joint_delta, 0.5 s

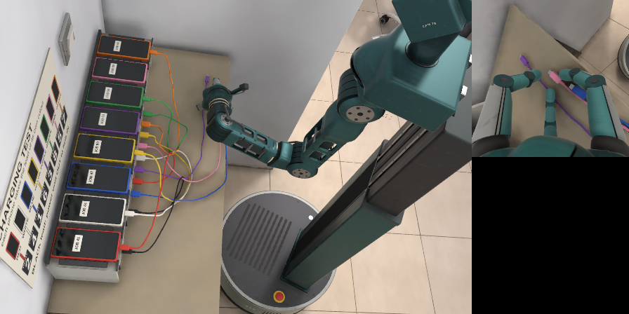R joints -13 0 110 -74 -81 -112, 454 -110 22, 28 -55 -79, -36 70 -61, 35, tips 0 -26 152, 23 13 152, -22 13 152. Torso joints 663. Base. Camera 205 733 1228, 7 -49 -87, -89 -41 17

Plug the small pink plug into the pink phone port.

R511491513505509494499t500503500i498499500m499501500 B500500500
